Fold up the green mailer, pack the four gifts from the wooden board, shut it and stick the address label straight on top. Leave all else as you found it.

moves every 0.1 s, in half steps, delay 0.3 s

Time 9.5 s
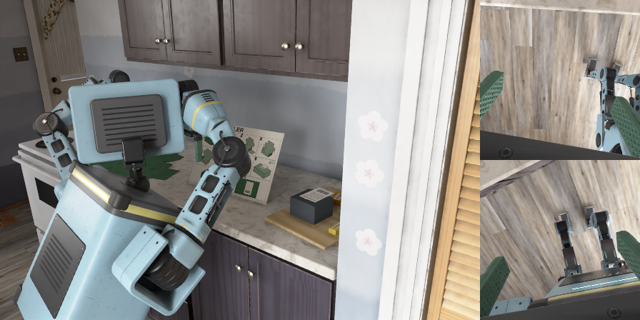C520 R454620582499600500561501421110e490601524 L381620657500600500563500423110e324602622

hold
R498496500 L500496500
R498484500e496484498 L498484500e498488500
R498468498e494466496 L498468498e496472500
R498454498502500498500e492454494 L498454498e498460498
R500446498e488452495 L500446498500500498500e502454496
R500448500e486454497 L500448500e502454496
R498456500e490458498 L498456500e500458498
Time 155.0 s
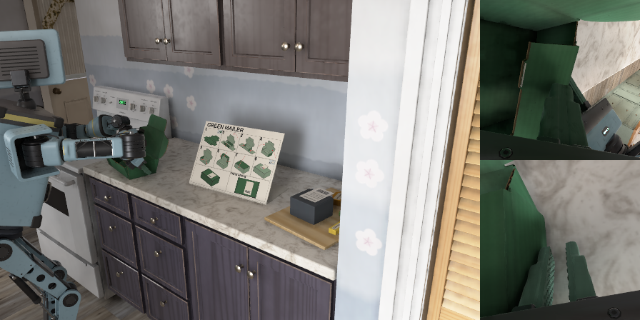C520 R384689722542580542565506424014e393625633 L374673734551568447541426446000e273654781

L504502504
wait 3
L502504502
L502508504
L504512506498500498500
L504514506
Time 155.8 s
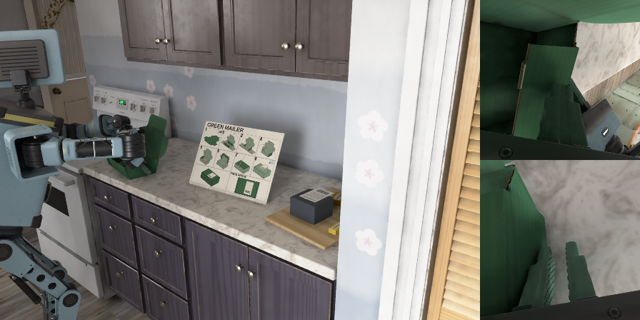C520 R383689723542580542564506424014e393625633 L374673734551567447541426446000e273654781

L504514504
L502516506498500498500
L502518506
L502522506498500500500
L502526508
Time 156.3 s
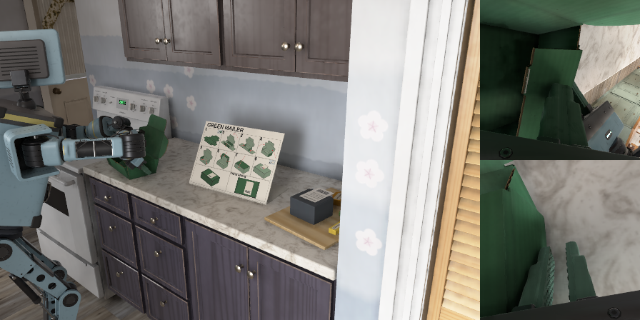C520 R384689722543580542564505424014e393625633 L374674734552566446540425447000e272655780

L502530508500498502500
L502534508500498502500
L502536508500500502500
R504504504500500500500 L502502506
hold
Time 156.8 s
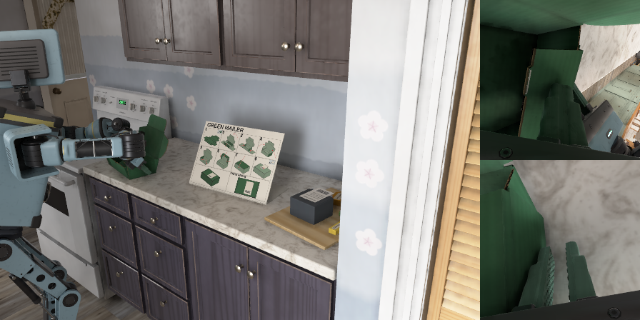C520 R384689722543580541564505423014e393625633 L374675734554562444537422450000e271657780

hold
L500508502
hold
R502506498
R502508498 L487496515504494510540
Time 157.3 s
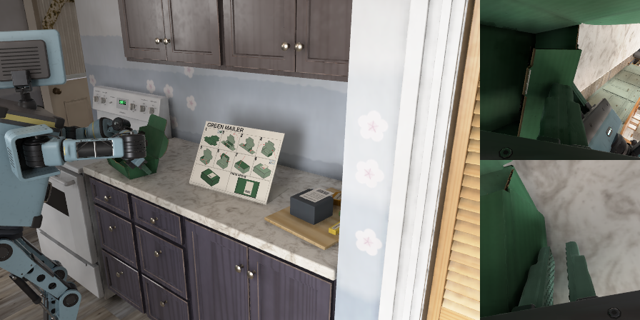C520 R384689723541581542564507424014e393625633 L375674735554562443537422450000e271657781

R502512498 L468474539501484522540
R502514498 L451464556498470536540
L443472560496456550540
L441484559493448560531
L439490559493446562500
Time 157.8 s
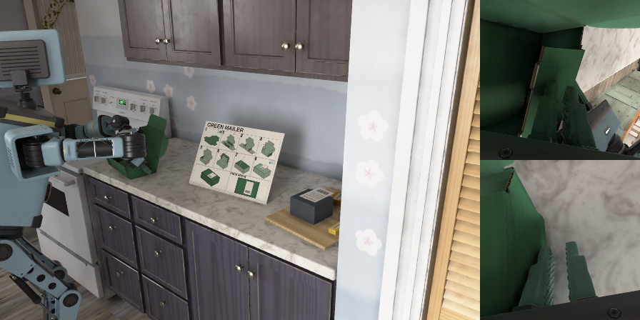C520 R384689723542580542564507424014e393625633 L372672739552567447546425452015e269654783

L443494558493442560540
L449502556494436554540
L456510552496434548534
L460518550498432546500
L462520548498428544500
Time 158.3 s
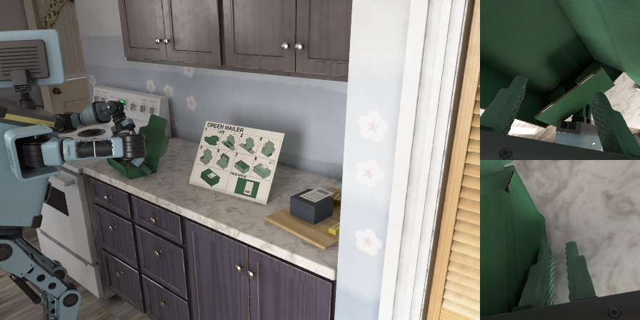C520 R384689723541581542564507424014e393625633 L356666755533587465592461490074e265640790

L462520548498428542500
L470514537499446532500
L485508517499474516500
hold
hold
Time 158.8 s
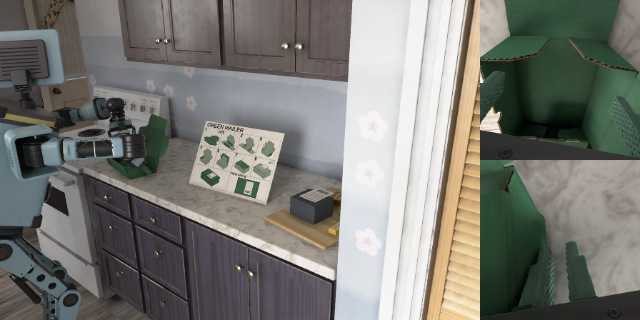C520 R384689723541581542564507424014e393625633 L344670769513597479585501553108e263635792

hold
hold
hold
L500502498
hold
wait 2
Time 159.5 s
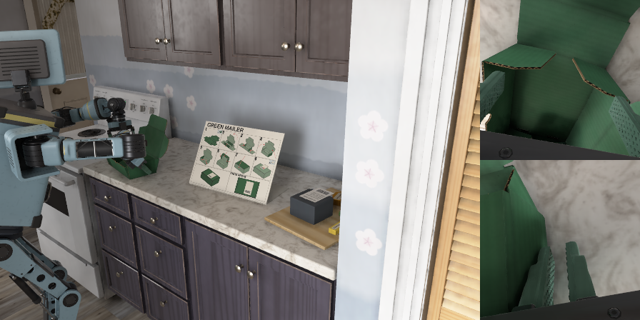C520 R384689723541581542564507424014e393625633 L342671771508598480578506562108e263635792

L502520502
L502540504502502500500
R504508496 L498536500504500498500
R504506496 L494518496506498494500
L492516492
L492514492500500500487
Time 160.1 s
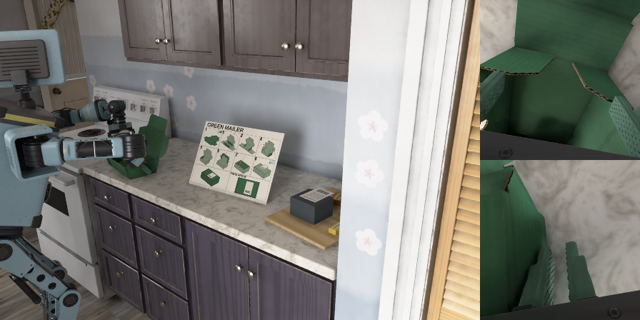C520 R384689723541581542564507424014e393625633 L342675771508598480578506562108e263637791

L496516494
L500518496500500502477
L504520498
L504520500500500500490
L506524500
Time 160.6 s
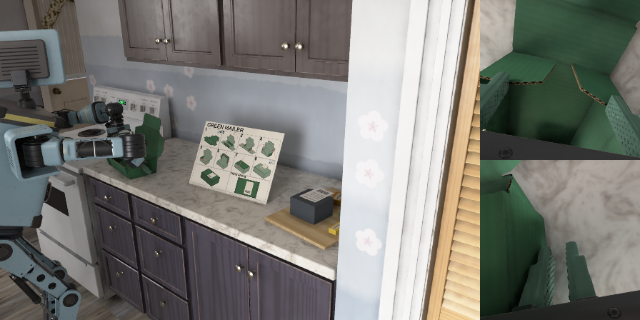C520 R384689723542581542564507423014e393625633 L341677770512598483578502563095e260638792

L506524500502498498500
L504528500502498500503
L502530500502500502500
L502532500
hold
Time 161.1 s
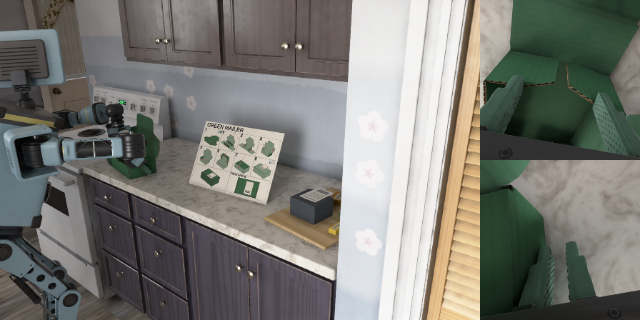C520 R384689723542580542564507424014e393625633 L342678770513598483578500563072e260638792

L500532500
hold
hold
hold
L500534500
L500538500
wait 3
R502484496492504494500
R502460492488508493500
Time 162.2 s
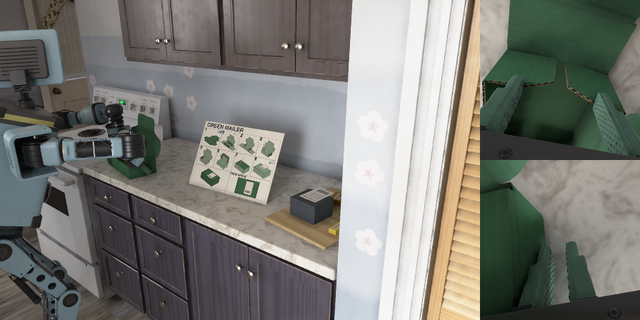C520 R384689723542580542564507424014e393625633 L342678770514598484578499563073e260639792

R504448496496506506500
R508454500509502524506
R512474501520498539500
R512492501530496547511
R510502502536494550500
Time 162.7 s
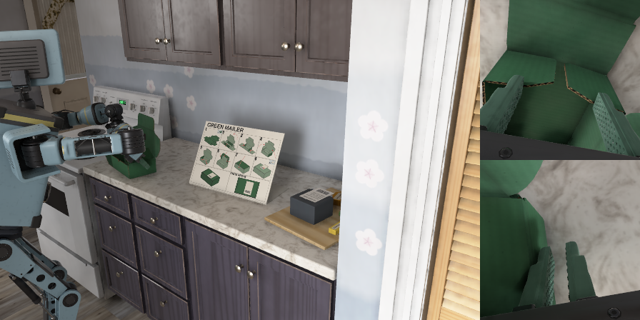C520 R383680721540583539561507421016e393621633 L342678770515598484578499563072e260639792

R510504502538492548512e500534420
R508506504538490546500
R508504506536492544500
R504498510527496529500
R495492516516500511504
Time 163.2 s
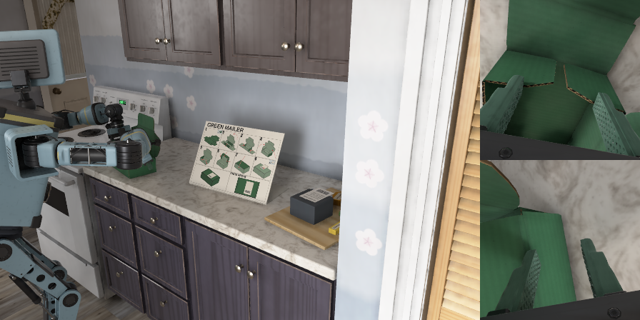C520 R385679721502577564552554434043e394627612 L343678770515598484578499563072e260639792

R483498521506508496500
R477502525505514486504
R477506523499516480500e501506530
R479508521491514474500e502504542
R485508517489510477500
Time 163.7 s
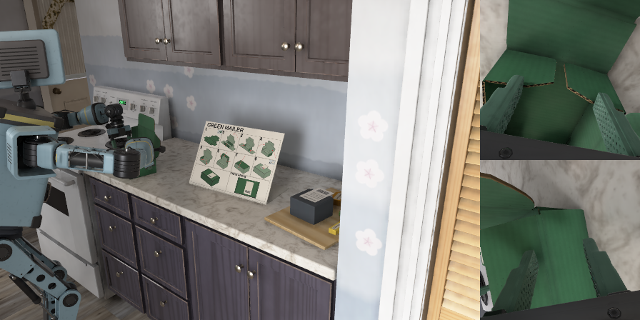C520 R383677724493563577543572445050e393632606 L343678770515598484578498563073e260639792

R496508510492506490500
hold
hold
R502510504489502487495
R498516506479504475492
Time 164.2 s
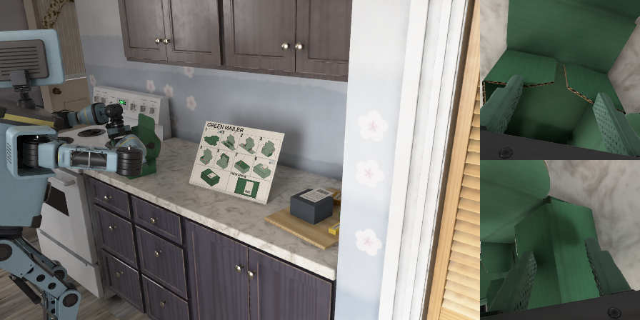C520 R379678727511566574548562438051e394634613 L343678770515598484578498563073e260639792

R498518506475506471500
R500520502473504471495
R502518498473504473500
R504518498471502475494
R506518496471502475500
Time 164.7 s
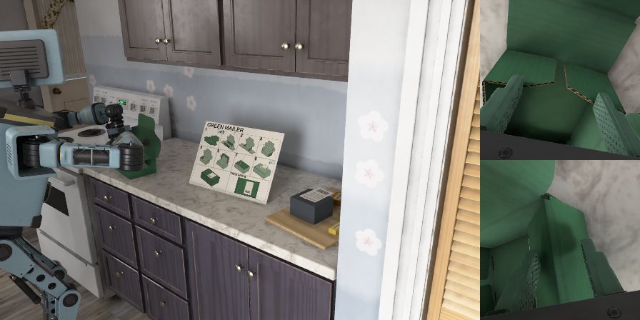C520 R378680728525573564555544429039e394632621 L343678770515598484578498563073e260639792

R508520494471502475492
R508524492473502477500
R513534489473502479500
R512536491481500487500 L500530500
R510530494 L500524500
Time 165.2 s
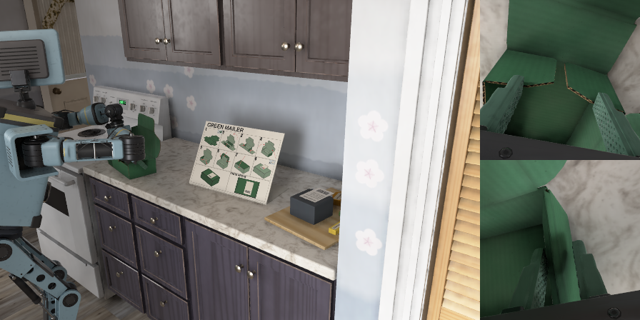C520 R379683727544578545561511421027e392628635 L343678770515598484578499563072e260639792

R508520496 L500524498
hold
hold
hold
hold
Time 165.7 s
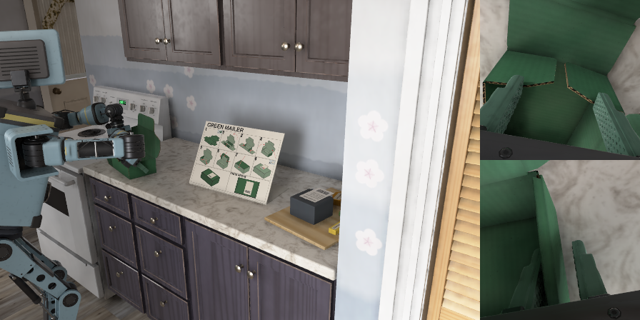C520 R379688726550578538561499421026e391628641 L342678770514598484578499563073e260639792

hold
hold
R506508500498502500474
hold
R504508502
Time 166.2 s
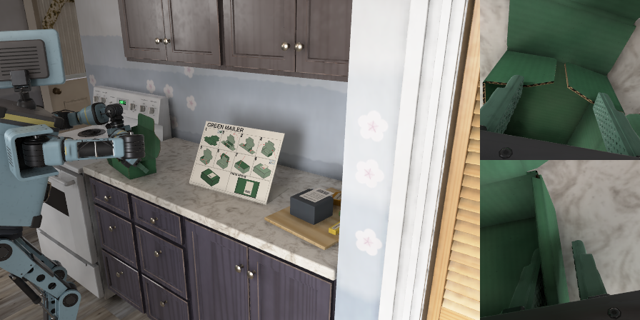C520 R379688725550578537561498421026e390628641 L342678770514598484578499563073e260638792

R508510498
R508522498500500500500
R508534498500498500505
R508544498
R508544498
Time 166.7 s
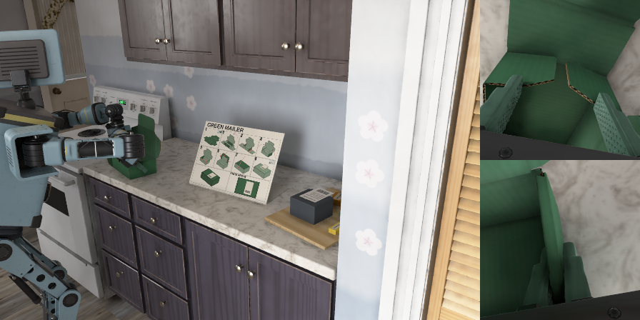C520 R379688726550578536560498420009e390628642 L343678770514598484578499563074e260638792

hold
hold
R510536498502500494500
hold
hold
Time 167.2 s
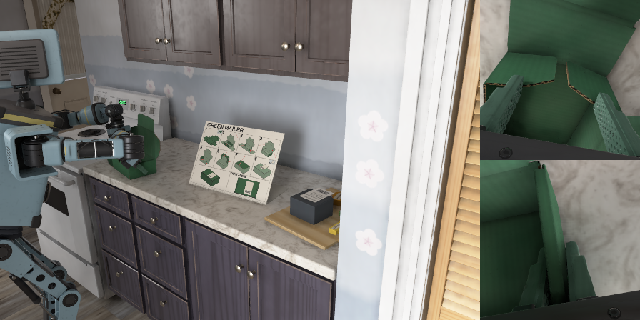C520 R379690726548580536561499421014e390629642 L342678770514598484578499563074e261638792

R512520501
R512508501e500498498
R512506501
R510508500504500492486
hold
hold
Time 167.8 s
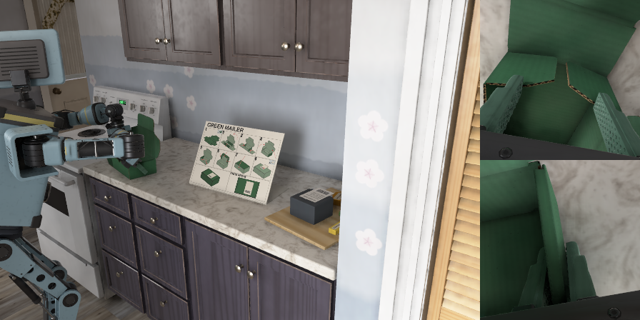C520 R379690726548581535561498421015e390628642 L342678770514598484578499563074e260638792

hold
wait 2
R508518500502498496506
R508526500
R508532500
R508538500
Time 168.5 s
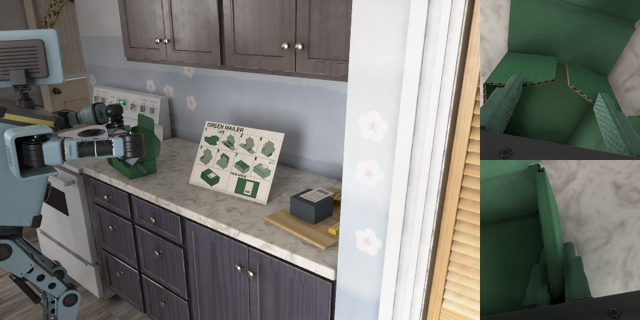C520 R379689726549580535560498420009e390628642 L342678770514598484578499563074e260638792

R508538500502498496506
hold
hold
hold
hold
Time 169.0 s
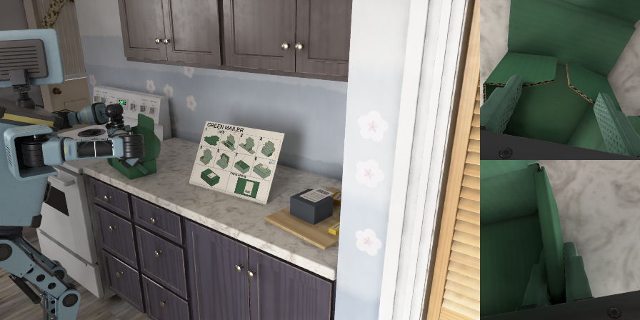C520 R379690726549579536560499420010e390628642 L342678770514598484578499563074e261638792

L500500496500508500467
R508536500502498496500 L494478496500520498500
L479452511503546486500
L464440534505570478460
L455462560507580476460
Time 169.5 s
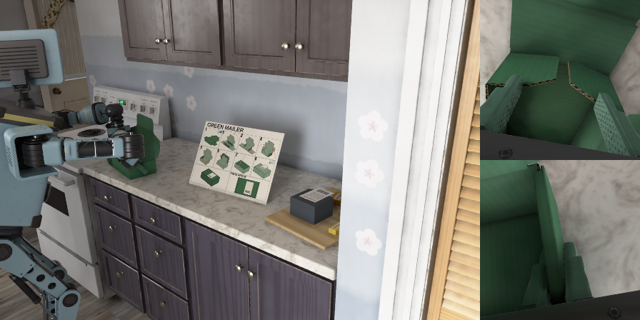C520 R379690726549580536560499420010e390628642 L342677769513598483580500560067e261638792

L455490576509582476469
L456508584511582476500
L458514584511580476500
L470526585511576476500
L490544586509570474500
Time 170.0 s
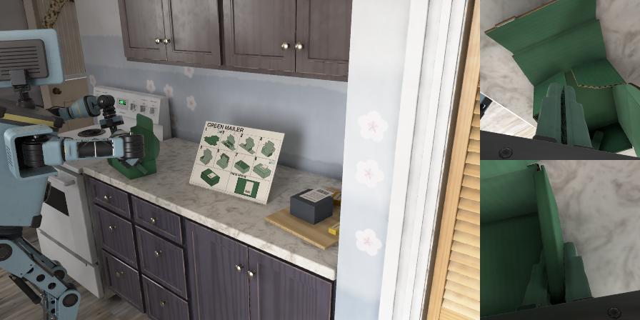C520 R379690726549580536560499420010e390628642 L331668783519596477598480497000e248635796

L507568570501552474500
L518590543489526477500
L519580519487508485500
L512542509
hold
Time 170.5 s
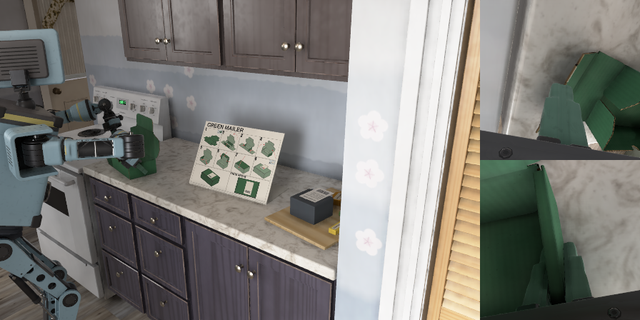C520 R379690726549580536560499420010e390628642 L326679803525591468572460443000e240639796

hold
hold
hold
hold
L506504502
hold
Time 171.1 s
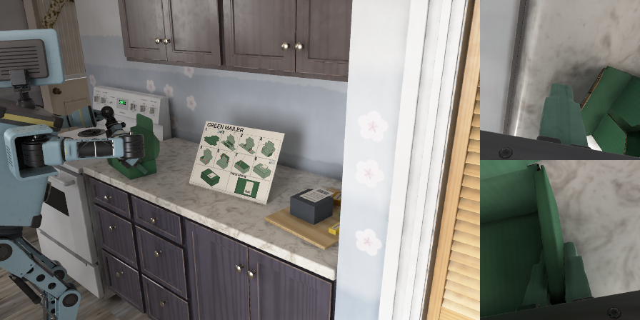C520 R379690726548580536560499420010e390628642 L327687804529589464569454444000e241644795

L506504502
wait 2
L519518475496504494500
L536530448492508490500
L538524446494506492500
L534506459496502496500
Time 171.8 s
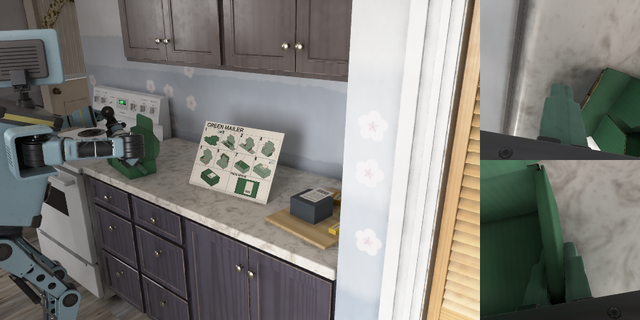C520 R379690726548580536560499420010e390628642 L328687804529589464569454444000e241644795

L526502467494502498500
L517500477492502496512
L511494480495502488500e482502503
L511484478497502478528
L513478479497500472500
